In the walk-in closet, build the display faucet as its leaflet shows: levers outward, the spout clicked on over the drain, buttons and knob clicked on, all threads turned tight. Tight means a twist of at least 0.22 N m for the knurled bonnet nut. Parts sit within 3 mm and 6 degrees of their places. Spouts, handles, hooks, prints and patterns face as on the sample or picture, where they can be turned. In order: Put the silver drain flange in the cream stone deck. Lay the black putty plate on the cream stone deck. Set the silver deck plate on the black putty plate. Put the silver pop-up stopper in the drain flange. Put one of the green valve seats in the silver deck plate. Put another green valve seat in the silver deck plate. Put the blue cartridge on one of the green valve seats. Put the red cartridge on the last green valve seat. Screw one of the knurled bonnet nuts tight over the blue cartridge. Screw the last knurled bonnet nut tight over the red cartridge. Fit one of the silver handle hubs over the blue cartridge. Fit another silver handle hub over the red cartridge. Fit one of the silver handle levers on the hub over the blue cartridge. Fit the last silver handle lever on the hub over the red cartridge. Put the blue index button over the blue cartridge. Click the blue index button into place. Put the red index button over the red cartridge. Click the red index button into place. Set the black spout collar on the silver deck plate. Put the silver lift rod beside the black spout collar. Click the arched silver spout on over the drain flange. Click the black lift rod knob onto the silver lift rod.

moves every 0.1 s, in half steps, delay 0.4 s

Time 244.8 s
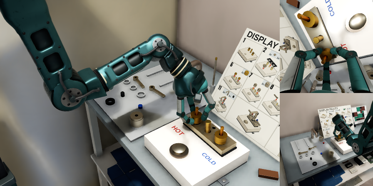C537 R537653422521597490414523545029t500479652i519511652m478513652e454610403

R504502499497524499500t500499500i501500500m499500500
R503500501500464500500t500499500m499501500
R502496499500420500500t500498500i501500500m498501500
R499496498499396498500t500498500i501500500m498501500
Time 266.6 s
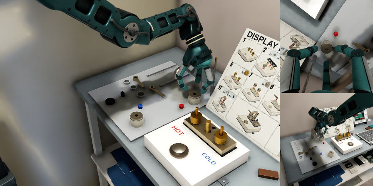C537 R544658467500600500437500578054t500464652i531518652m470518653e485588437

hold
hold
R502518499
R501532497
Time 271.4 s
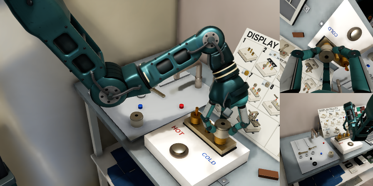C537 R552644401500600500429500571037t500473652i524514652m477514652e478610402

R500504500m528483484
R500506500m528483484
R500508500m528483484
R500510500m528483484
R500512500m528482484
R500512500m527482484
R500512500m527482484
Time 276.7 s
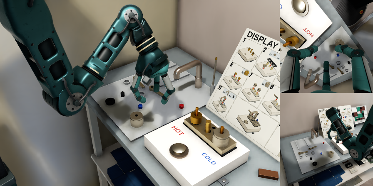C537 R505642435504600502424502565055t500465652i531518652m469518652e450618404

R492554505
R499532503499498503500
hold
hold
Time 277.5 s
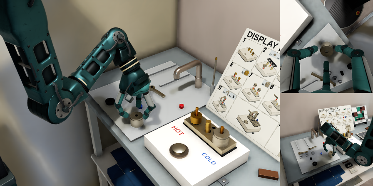C537 R492661440500600501422500563055t500465652i531518652m469518652e442619398

R500536500498502501500
R500532500
R500520500
R500510500
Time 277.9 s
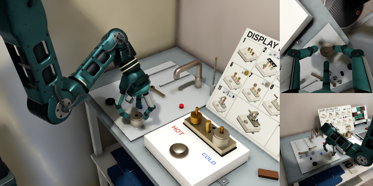C537 R492663440500600501422500563055t500465652i531518652m469518652e442619398

hold
Rt500502500i498499500m502499500
Rt500504500i496498500m504497500
hold
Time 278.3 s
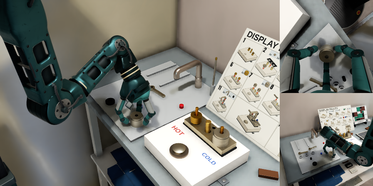C537 R492668440500600500423500564055t500465652i531518652m469518652e442619397

Rt500504500i496498500m504497500
Rt500504500i496498500m504497500
Rt500504500i496498500m504498500
Rt500504500i500500501m504497500
Rt500501501i501500500m500500499
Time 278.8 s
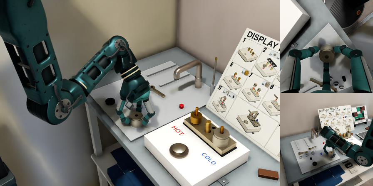C537 R492668440500600500423500564047t500468652i528516652m472516652e442619397

Rt500507497i488493495m512493495
Rt500516493i477487489m522488489
Rt500516493
Rt500517493i476486488m524487488
Rt500519491i473485485m526485485
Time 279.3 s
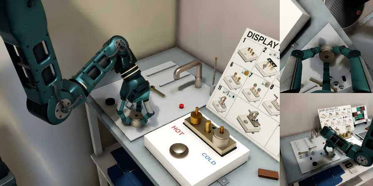C537 R492668440500600500423500564042t500472653i527515653m475515653e442619397

Rt500521490i471483483m529484483
hold
R500498500
R500480500501498497500
R502458499504498495500
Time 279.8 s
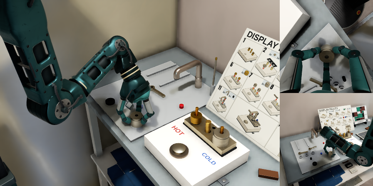C537 R492668440500600500423500564038t500474652i524514652m476514652e442619397

R506432498504496495500
R516414495502494496500
R532408494501490497500
R546414489500490500500
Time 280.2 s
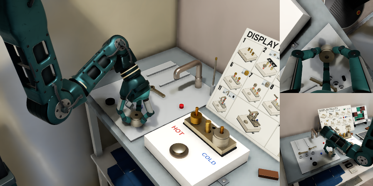C537 R492666440500600500423500563037t500474651i524514652m477514652e442619397

R564424485500490500500
R578438477500490500500
R588458471497488499500
R595472467497488499500
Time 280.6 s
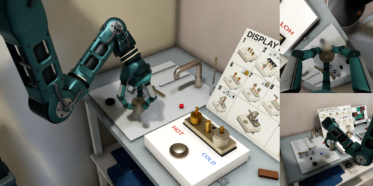C537 R495650439503600502420501560037t500474651i524514652m477514652e443619399

R596486464497490502500
R595494459497492502500
R588504459498492501500
R577512461498492501500m529485484
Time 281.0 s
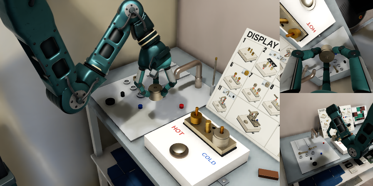C537 R511637435503600502416501554037t500474651i524514652m477514652e453617407

R555524471
R531534482500498500500
R513544494i471484483m529485484
R502544499i471484483m529485484
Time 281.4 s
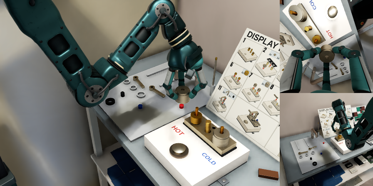C537 R530635427500600501412500548037t500474651i524514652m477514652e465614409

R498528501i471484483m529485484
R498512501i471484483m529485483
Ri471484483m529485483
Ri471484483m529485484
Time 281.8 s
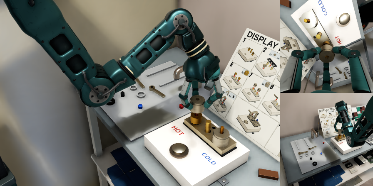C537 R538641423499600501411499546037t500474651i524514652m476514652e468613407

Ri471484483m529485484
Ri471484483m529485484
Ri471484483m529485484
Ri471484483m529485484
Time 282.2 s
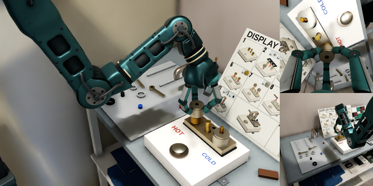C537 R538644423500600501411499546037t500474651i524514652m476514652e466614406

Ri471484483m529485484
R502504499i471484483m529485484
R503506501i471484483m529485484
R501508502i471484483m529485484
R500510500i471484483m529485484
R500512500i470484483m529486484
R500512500i470484483m529486484
R500512500i470484483m529486484
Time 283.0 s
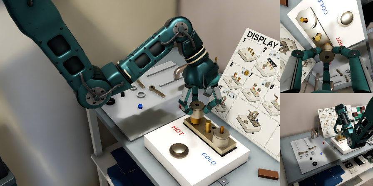C537 R538645423500600501411499546037t500474651i524514652m476514652e466614406

R500512500i470484483m529486484
R500512500i470484483m529486484
R500512500i470484483m529486484
R500514500i470484483m529486484
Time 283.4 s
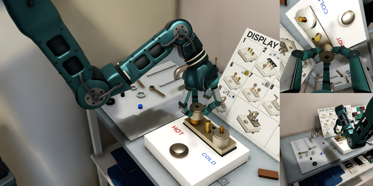C537 R538647423500600501411500546037t500474651i524514652m476514652e466614406

R500514500i470484483m529486484
R500512500i470484483m530486484
R500512500i470484483m530486484
R500512500i470484483m530486484
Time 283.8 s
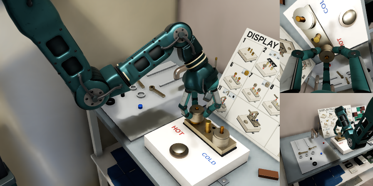C537 R538649423500600501411500546037t500474651i524514652m476514652e465614406

R500512500i470485483m530486484
R500508500i470485483m530486484
Ri470485483m530486484
Ri470485483m530486484
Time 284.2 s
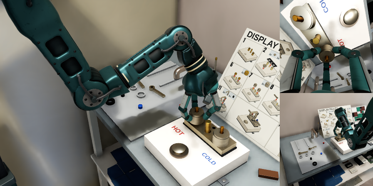C537 R538651423500600501411499546037t500474651i524514652m476514652e465614406

R500502500i470485483m530486484
Rt500516493i477488488m523489489
Rt500505498i492496497m508496497
Rt500499500i501500500m499500500
Rt500499500
Rt500499500i501501500m499501500
Rt500498500i501501500m499501500
Rt500497500i503501500m497501500
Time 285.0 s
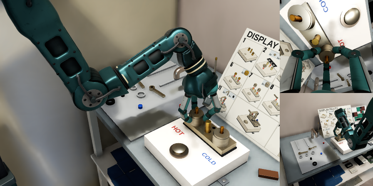C537 R538652423500600501411500546038t500474651i525514652m476514652e464615405

hold
Rt500498500m498501500
Rt500498500m498501500
hold
Rt500498501
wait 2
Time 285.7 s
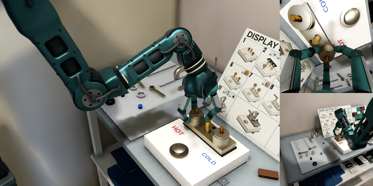C537 R538652423500600501411500546049t500468652i529517652m471517652e464615405

R500480500
R499460506500498500500t500503500i498499500m502499500
R491454527500496500500t500506500i496498500m504498500
R483462551500492500500
R475472579500490500500t500505500i496498500m504498500
R467480596500488500500t500504500i496498500m504498500
R461488604498486501500i496498500m504498500
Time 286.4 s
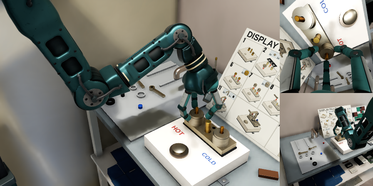C537 R538648423500600501411500545050t500467653i529517652m471517652e465614406

R459492606500486500500t500506498i493496498m507496498
R457496602501484502500t500501500i499499500m501499500
R454498602501484502500t500499500
R450500599501484502500m499501501
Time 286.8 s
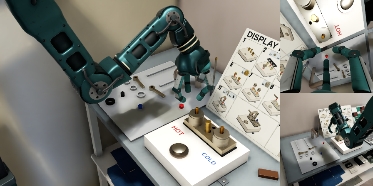C537 R533642437500600500408500539038t500474653i524514652m476514652e466613412

R446504597500486500500
R445514595500486500500
R448528589502486499500
R454552576503486501500
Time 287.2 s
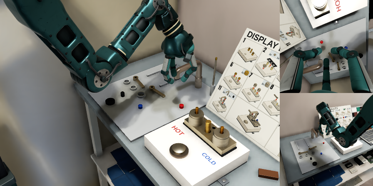C537 R524640458500600500404500529031t500476652i521512652m479512652e465611421

R460574560501486502500
R471590540501486502500
R483596525502488499500
R490584511502492499500
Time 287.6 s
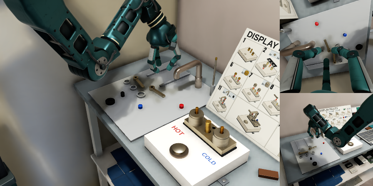C537 R513642478500600499402500519033t500475652i521512652m479512652e462608429

R496560505502494499500
R500532500
hold
hold
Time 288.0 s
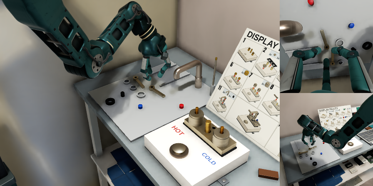C537 R507659487500600500400500510033t500475652i521512652m479512652e459608431

hold
hold
R500512500
R500522500498502501500
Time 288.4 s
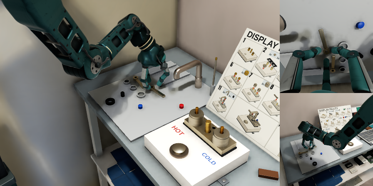C537 R506667488500600500400500507033t500475652i521512652m479512652e458609430

R501524502
R501520502500502500500
R501514502
hold
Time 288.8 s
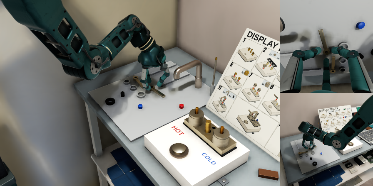C537 R506668487500600500400500507033t500475652i521512652m479512652e458609430

hold
Rt500502500i498499500m502499500
Rt500505500i496498500m504498500
Rm504498500
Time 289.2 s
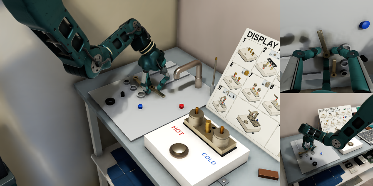C537 R507671488500600500400500509033t500475652i521512652m479512652e459609431

Rt500505500i496498500m504497500
Rt500505500i496498500m504497500
Rt500505500i496498500m504497500
Rt500505500i496498500m505497500
Rt500504498i495497497m506497497
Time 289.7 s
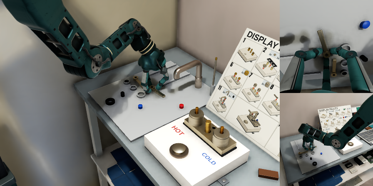C537 R507671488500600500400500509025t500479652i518511652m482510652e459608431

Rt500513493i483490490m517490489
Rt500521487i473484480m527484479
Rt500523485i470483477m530483477
Rt500522487m528484479
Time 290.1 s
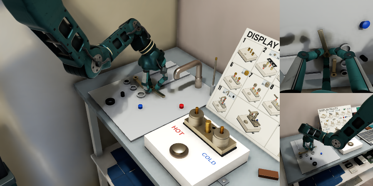C537 R507671488500600500400500509018t500484653i516509653m485509653e459608431

hold
hold
R500480500
R502454499
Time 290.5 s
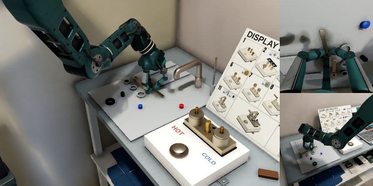C537 R507671488500600500400500509014t500486651i515509652m487507651e459608431

R509428492
R516412480498502501500
R526408466
R535416455
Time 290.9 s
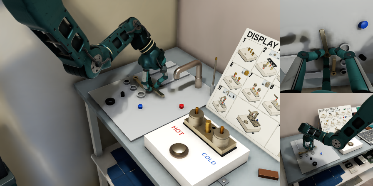C537 R507668488500600500400500509014t500486651i515509652m487507651e459609431

R547430441500502500500
R554442429
R557458420498502501500t500520488i469483477m528485480
R560470416498502501500m528485480
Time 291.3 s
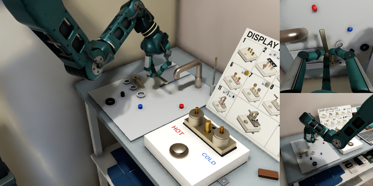C537 R510651483500600500400500509014t500486651i515509652m487507651e460609430

R559480411m528486480
R558486410499502498500m528486480
R554492407m528486480
R551498407m528486480
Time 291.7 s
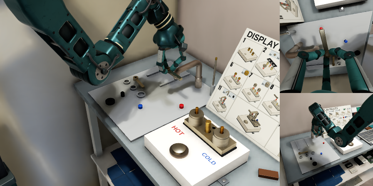C537 R521639468499600500401499511014t500486651i515509652m487507651e464609425

R549502403498502501500m528486480
R549502403m529486479
R545502401499502498500m529486479
R543504401499502498500i469483476m529486480
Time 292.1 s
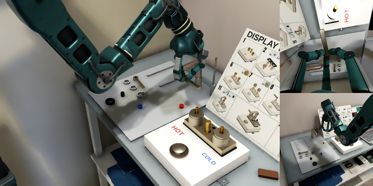C537 R533636450500600500401500512014t500486651i515509652m487507651e469611418

R539506398m529486480
R537506399500502500500m529486480
R533508404m529487479
R530510411499502498500m529487480
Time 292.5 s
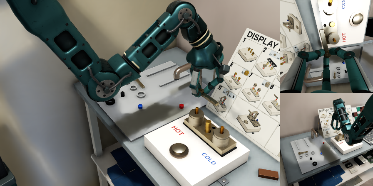C537 R543636429500600499401500513014t500486651i515509652m487507651e472611410

R521516434m529487480
R512518459m529487480
R504514481t501520488m529487480
Rt501520488m529487480
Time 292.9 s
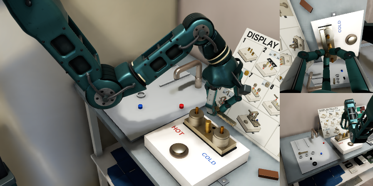C537 R550637409499600500401499514014t500486651i515509652m487507651e475611402

Rt501520488m529487480
Rt501520488m529487480
Rt501520488m529487480
Rt501520488m529487480
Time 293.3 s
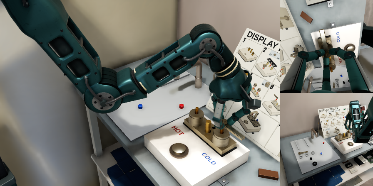C537 R552640401500600499401500515014t500486651i515509652m487507651e475611399

Rt501520488m529488480
Rt501520489m529488480
Rt501520489i469483476m529488480
R498506501t501520489i469483476m529488480
R497508499t501520488i469483476m529488480
R499510498t501520488i469483476m529488480
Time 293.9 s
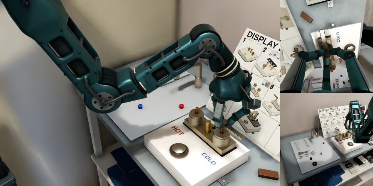C537 R552640402500600499401500515014t500486651i515509652m487507651e475611399

R500512500t501520488m529488480
R500514500t501520488m529488480
R500514500t501520488m529488480
R500512500t501520488m529488480
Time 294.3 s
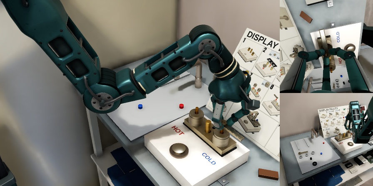C537 R552641402500600499401500515014t500486651i515509652m487507651e475611399

R500514500t501520488i469482475m529488480
R500514500t501520488m529488480
R500516500t501520489i469483477m529488481
R500520500t501520489m529488481
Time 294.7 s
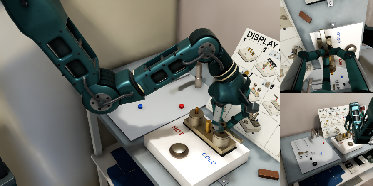C537 R552643402500600499401500514014t500486651i515509652m487507651e474612398

R500524500t501520489m529489481
R500526500t501520489m529489481
R499526498t501520489m529489481
R499524498t501520489m529489481
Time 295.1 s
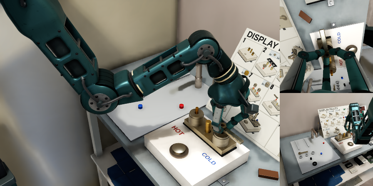C537 R552644402501600499401501515014t500486651i515508651m487507651e474612398

R499524498t501520489m529489481
R500524500t501520489m529489481
R500526500t501520489i469483476m529489481
R499528498t501520489m529489481
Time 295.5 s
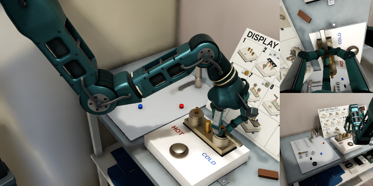C537 R552646402500600499401501515014t500486651i515508651m487507651e473612398

R503504501t500522487i471483479m528484479
R502504499
hold
hold
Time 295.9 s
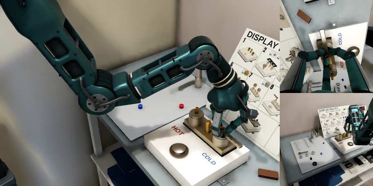C537 R552647402501600499401501515014t500486651i515508651m487507651e472612398

hold
hold
R500506500t500516491i477487485m522487485
R499504498t500506497i491495496m508495496
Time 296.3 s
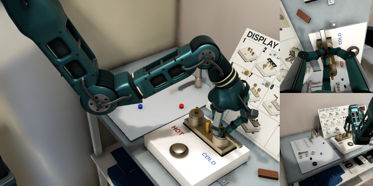C537 R552647402500600499401500515014t500486651i515509651m487507651e473612398

Rt500499500i500500501m499500500
Rt500499500i501500500
Rt500499500i501501500m499501500
Rt500498500i502501500
Rt500497500i503502500m498501500
